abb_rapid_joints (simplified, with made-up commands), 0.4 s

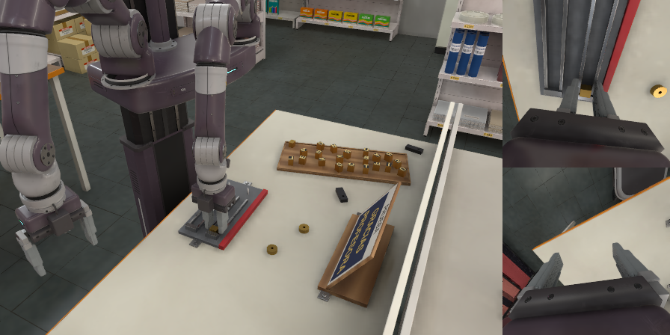R joints 55 41 22 93 0 25 -55, 293 -521 173, -1 1 -100, 0 100 1, 94. L joints -54 70 18 66 0 26 -21, 329 -178 34, -1 1 -100, 96 27 -1, 29. Torso joints 891. Base. Camera 945 -686 751, -57 59 -57, 73 69 -2
T_ROB_R: MoveAbsJ [54.8,40.5,21.5,93.1,-0.1,25.3,-54.8], v10, fine, tool0;
T_ROB_R: g_MoveTo 94.0;
T_ROB_L: MoveAbsJ [-53.7,70.2,18.4,66.2,0.1,25.9,-20.5], v10, fine, tool0;
T_ROB_L: g_MoveTo 28.9;
Set_torso [891.5];
Set_base [0.0,0.0,0.0];

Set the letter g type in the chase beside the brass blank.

T_ROB_L: MoveAbsJ [-53.6,68.5,18.5,67.3,0.3,26.2,-20.8], v30, fine, tool0;
Set_base [0.0,0.1,0.0];
